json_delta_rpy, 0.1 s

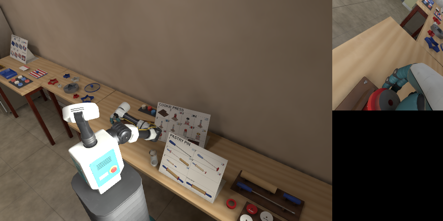R 449 -386 101, 0 1 -100, 96 29 0, 47, tips 14 14 124, 24 76 125, 6 76 125, -10 42 56, -22 41 51. Base. Camera -870 242 1380, 57 -51 -64, -70 -71 -6

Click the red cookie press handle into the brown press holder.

{"arm": {"thumb": {"thumb_x": -0.6, "thumb_y": -8.3, "thumb_z": 0.6}, "index": {"index_x": 0.4, "index_y": 4.7, "index_z": 0.2}, "middle": {"middle_x": 0.0, "middle_y": 4.2, "middle_z": 0.6}}}
